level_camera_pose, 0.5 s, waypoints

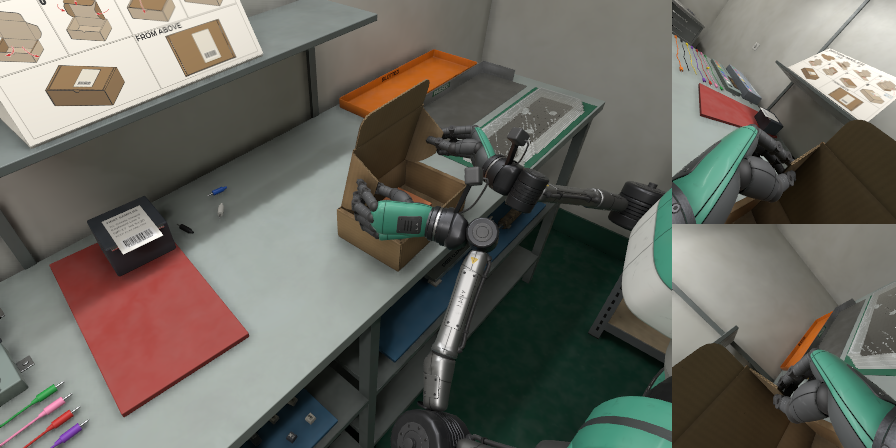R 184 514 823, -91 11 40, 39 -11 91, 0, tips 16 40 124, 21 55 127, 4 54 125, -12 51 120, -27 57 109. L 37 516 666, -46 10 88, 88 11 45, 0, tips 17 -38 123, 25 -54 126, 4 -52 125, -12 -52 120, -27 -59 109. Base. Camera 1470, -2 67 74, 100 3 0
R546629456409511540539489591000t500500500i500500500m500500500r500500500l500500500 L509629416454510588588511545000t500500500i500500500m500500500r500500500l500500500 B500500500

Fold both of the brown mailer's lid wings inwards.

R549637452408497539539472588000t499515494i499484494m500496497r500501501l500499499 L513638414455497589585529544000t498484494i496516494m500505497r501500500
